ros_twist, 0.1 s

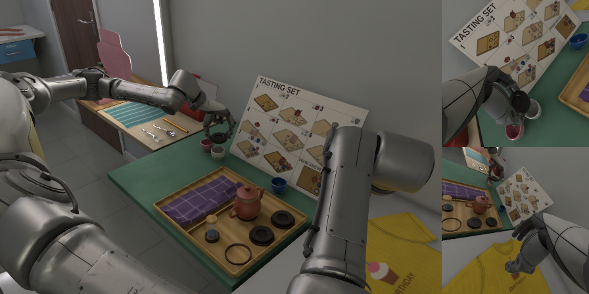R 626 -357 210, 1 2 -100, 59 81 2, 60, tips 12 13 134, 26 88 136, 7 89 135, -11 43 71. L 682 241 92, 2 0 -100, -98 19 -2, 52, tips 13 -16 134, 26 -83 136, 7 -84 135, -11 -47 60. Base. Camera 144 -686 698, 43 74 -52, 86 -52 -2

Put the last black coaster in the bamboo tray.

right_twist: {linear: {x: 0.000, y: 0.000, z: 0.000}, angular: {x: 0.00, y: 0.00, z: 0.00}}
right_gripper: {position: 0.060}
right_thumb: {thumb_x: 0.000, thumb_y: 0.000, thumb_z: 0.000}
right_index: {index_x: 0.000, index_y: 0.000, index_z: 0.000}
right_middle: {middle_x: 0.000, middle_y: 0.000, middle_z: 0.000}
right_ring: {ring_x: 0.000, ring_y: 0.000, ring_z: 0.000}
left_twist: {linear: {x: -0.097, y: -0.208, z: 0.042}, angular: {x: 0.00, y: 0.00, z: 0.00}}
left_gripper: {position: 0.037}
left_thumb: {thumb_x: 0.000, thumb_y: 0.000, thumb_z: 0.000}
left_index: {index_x: 0.000, index_y: 0.000, index_z: 0.000}
left_middle: {middle_x: 0.000, middle_y: 0.000, middle_z: 0.000}
left_ring: {ring_x: 0.000, ring_y: 0.000, ring_z: 0.000}
cmd_vel: {linear: {x: 0.000, y: 0.000}, angular: {z: 0.00}}
